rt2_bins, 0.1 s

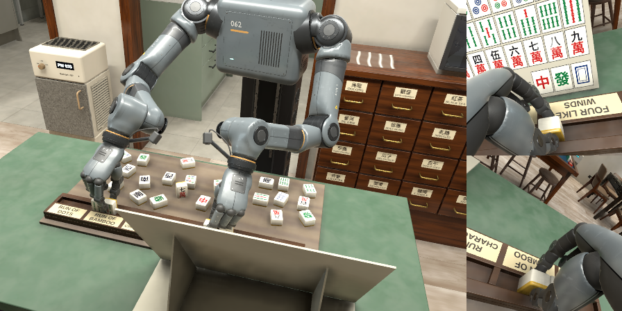R 706 -157 57, 4 0 -100, 99 -14 4, 6, tips 17 31 123, 25 62 124, 6 45 63, -14 43 56. L 672 106 57, 9 -33 -94, -90 -42 6, 7, tips 17 -30 123, 25 -62 124, 6 -45 63, -14 -43 56. Base. Camera 1302 377 675, -79 -29 -53, -37 93 5

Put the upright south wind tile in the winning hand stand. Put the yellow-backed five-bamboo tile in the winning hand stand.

0 129 128 128 128 128 128 241 127 125 129 128 131 129 128 128 128 128 128 128 128 128 128 128 128 128 240 127 131 129 128 125 129 128 128 128 128 128 128 128 128 128
